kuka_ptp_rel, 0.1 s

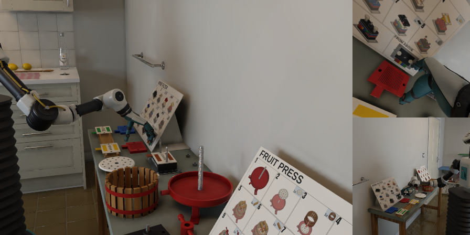R joints 11 42 85 18 -65 41, 472 -558 66, 0 0 -100, 76 -64 0, 94, tips 15 -8 124, 21 100 126, 4 101 125, -12 102 121, -28 101 104. Torso joints 331. Base. Camera -720 -1501 596, 82 51 -27, 53 -85 1

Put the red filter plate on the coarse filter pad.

PTP_REL {A1 0.60, A2 -1.93, A3 -0.72, A4 -1.85, A5 0.19, A6 -0.23}
GRIP(93.4)
